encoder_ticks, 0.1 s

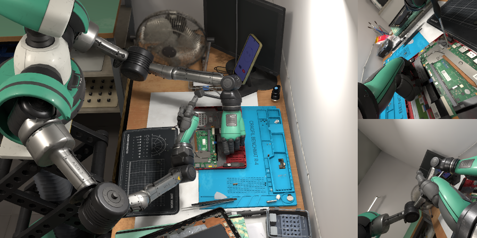R joints 64 49 -95 97 29 57 128, 392 -1 217, -54 75 37, 84 52 17, 0, tips 54 100 77, 23 47 56, 5 45 53, -12 42 47, -29 40 43. L joints 53 4 -34 57 60 -81 -68, 555 -10 10, 0 1 -100, 6 100 1, 1, tips 18 -35 106, 18 -59 108, 7 -43 74, -10 -40 65, -21 -39 59. Torso joints 226. Base. Camera 439 -1183 1246, -2 73 -68, 100 -3 -6
2775,2603,973,3156,2378,2696,3499,0,54,100,77,23,47,56,5,45,53,-12,42,47,-29,40,43,2656,2090,1660,2698,2725,1123,1269,1,18,-35,106,18,-59,108,7,-43,74,-10,-40,65,-21,-39,59,226,0,0,2048

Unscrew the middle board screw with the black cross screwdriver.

2825,2554,935,3068,2308,2807,3612,0,55,100,77,23,48,55,5,48,52,-12,44,46,-30,42,42,2656,2088,1657,2688,2723,1127,1265,3,18,-35,106,17,-62,111,6,-44,75,-10,-40,66,-21,-38,59,226,0,0,2048
